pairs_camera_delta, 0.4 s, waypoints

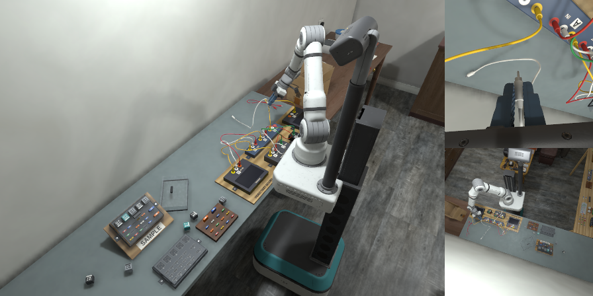R 280 -268 1843, -49 69 54, 6 64 -77, 9. Base. Camera 1279, -4 -73 -68

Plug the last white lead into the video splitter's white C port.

position x=+50 y=+52 z=+22 rotation rx=+0.6 ry=-6.3 rz=+4.1 grip=-9 | base forward=+0 left=+0 turn_left=+0.0
